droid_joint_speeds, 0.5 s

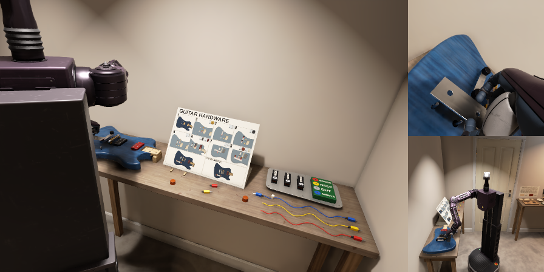R joints 88 8 -131 85 57 -71 134, 538 -52 109, 0 0 -100, 77 -63 0, 17, tips 14 19 91, 15 58 92, 5 38 52, -8 36 47, -18 35 43. Torso joints 834. Base. Camera -610 -171 657, 83 -35 -44, -36 -93 7

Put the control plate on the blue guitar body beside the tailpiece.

[-0.20, 0.00, 0.09, -0.15, -0.14, -0.02, -0.03, 0.98, 0.000, 0.000, 0.000, 0.000, 0.000, 0.000, 0.000, 0.000, 0.000, 0.000, 0.000, 0.000, 0.000, 0.000, 0.000, 0.003, 0.000, 0.000, 0.000]
